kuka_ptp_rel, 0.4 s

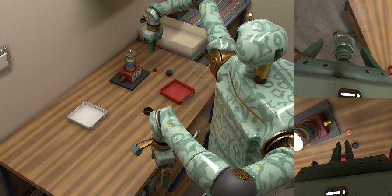R joints 15 117 -59 76 -60 66 -14, 223 -726 143, 1 1 -100, -77 -64 -1, 12. L joints 123 30 -106 115 138 -94 108, 399 101 237, 0 0 -100, 0 -100 0, 110. Torso joints 335. Base. Camera 628 762 1118, -20 -74 -64, -97 22 4

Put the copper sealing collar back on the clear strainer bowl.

R: PTP_REL {A1 0.61, A2 -4.60, A3 -3.51, A4 -1.67, A5 0.66, A6 -4.78, A7 0.13}
R: GRIP(32.6)
